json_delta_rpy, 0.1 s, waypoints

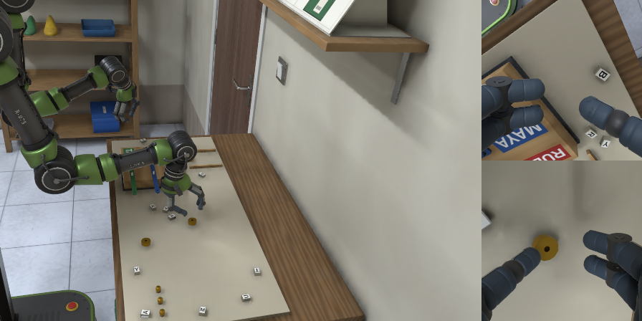R 570 -149 71, 46 6 -89, 89 3 46, 36, tips 0 -27 146, 12 26 147, -12 26 146. L 413 364 137, 3 -1 -100, 61 79 1, 26, tips 0 22 129, 12 -21 131, -12 -21 131. Base. Camera 315 -1307 957, 28 81 -51, 96 -27 10

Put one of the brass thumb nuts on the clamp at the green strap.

{"right": {"position": {"x": 1.4, "y": -2.5, "z": 0.0}, "rotation": {"roll": -14.2, "pitch": 3.7, "yaw": 29.2}, "thumb": {"thumb_x": 0.0, "thumb_y": -0.3, "thumb_z": 0.1}, "index": {"index_x": 0.0, "index_y": -0.4, "index_z": -0.5}, "middle": {"middle_x": 0.0, "middle_y": 0.3, "middle_z": 0.1}}, "left": {"position": {"x": -0.1, "y": 0.4, "z": -0.1}, "rotation": {"roll": 0.2, "pitch": 0.0, "yaw": -0.1}, "thumb": {"thumb_x": 0.0, "thumb_y": 0.8, "thumb_z": 0.2}, "index": {"index_x": 0.0, "index_y": -0.1, "index_z": -0.1}, "middle": {"middle_x": 0.0, "middle_y": -0.1, "middle_z": -0.1}}}
